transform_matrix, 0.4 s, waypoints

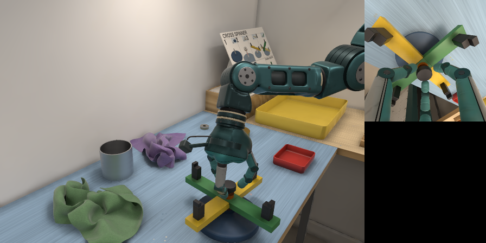R 398 391 101, 2 -18 -98, 16 -97 18, 42, tips 0 -29 153, 25 14 153, -25 15 153. Camera 166 890 487, 54 -74 -39, -81 -59 0
matrix: 0.987 0.161 0.024 0.398 0.163 -0.971 -0.176 0.391 -0.005 0.177 -0.984 0.101; gripper: 0.042; thumb: 0.000 -0.029 0.153; index: 0.025 0.014 0.153; middle: -0.025 0.015 0.153

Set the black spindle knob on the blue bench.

matrix: 0.934 -0.352 -0.062 0.398 -0.357 -0.920 -0.160 0.392 0.000 0.171 -0.985 0.101; middle: -0.025 0.014 0.153
